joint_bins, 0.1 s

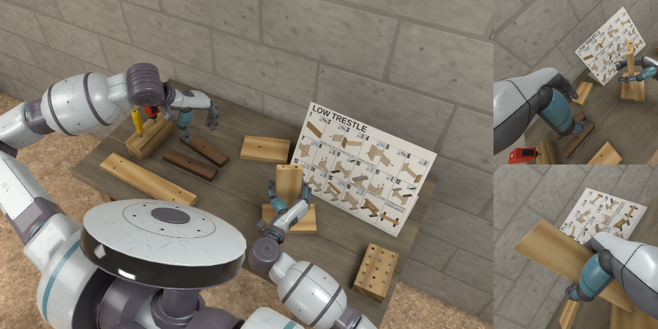R joints 65 31 -73 125 137 78 -13, 663 56 152, 75 66 -1, 66 -75 0, 57, tips 21 16 153, 30 94 155, 6 92 155. L joints 138 80 -90 129 86 -70 32, 590 307 330, 0 0 -100, -94 34 0, 60, tips 21 -18 153, 30 -98 155, 6 -99 155. Torso joints 409. Base. Camera -73 -300 1222, 53 36 -77, 51 -86 -4

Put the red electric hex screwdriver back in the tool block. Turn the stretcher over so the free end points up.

128 128 128 128 128 128 128 119 128 128 128 128 128 128 128 127 128 128 128 128 128 128 128 128 129 128 128 128 128 128 128 128 128 128 128 128 128 128
